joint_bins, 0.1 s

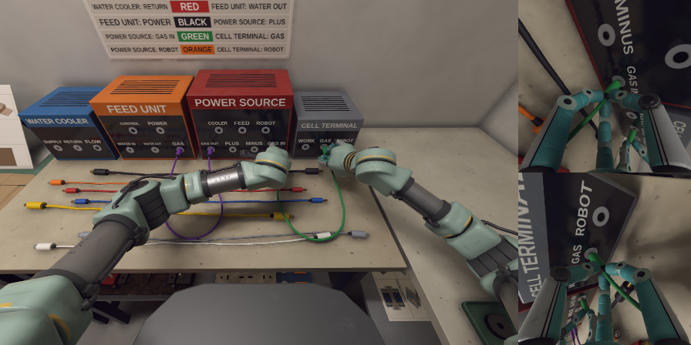R joints 46 43 -49 108 46 -72 -99, 653 -228 61, 82 15 -56, -58 20 -79, 8, tips 0 -17 146, 9 5 145, -8 5 145. L joints 65 8 -79 91 39 -92 -63, 652 -61 50, 81 -14 -56, 58 21 79, 8, tips 0 16 146, 9 -5 145, -8 -4 145. Torso joints 341. Base. Head 0 45. Camera 108 -2 528, 71 0 -71, 0 -100 0

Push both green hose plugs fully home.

130 128 128 126 130 128 127 0 128 129 127 126 127 127 130 127 127 129 128 128 127 128 129 127 0 128 127 127 126 129 127 130 129 127 128 128 128 128 128 128
